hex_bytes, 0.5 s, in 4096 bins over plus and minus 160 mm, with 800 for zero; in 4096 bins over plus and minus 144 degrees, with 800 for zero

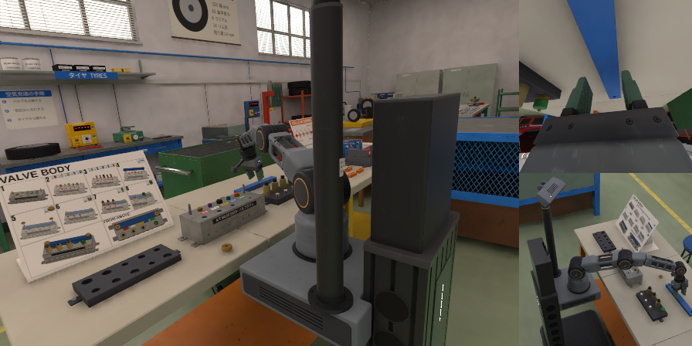R -43 353 1350, 20 95 23, -76 0 65, 49. Base. Camera 1262, -2 24 97, 100 7 0

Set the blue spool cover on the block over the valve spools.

7FB80C8148008008007BD800800800
